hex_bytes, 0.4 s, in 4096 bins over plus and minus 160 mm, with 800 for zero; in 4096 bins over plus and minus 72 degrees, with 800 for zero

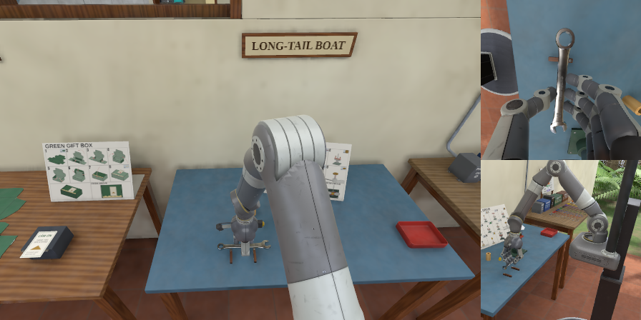R 15 840 503, 0 100 2, -7 -2 100, 11, tips 0 -19 175, 30 16 178, 0 16 178, -30 15 178. Base. Camera 928, 0 63 78, 100 0 0

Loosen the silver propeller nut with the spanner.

6638D84627E380577AFFF800800800800800800800800800800800800800800800
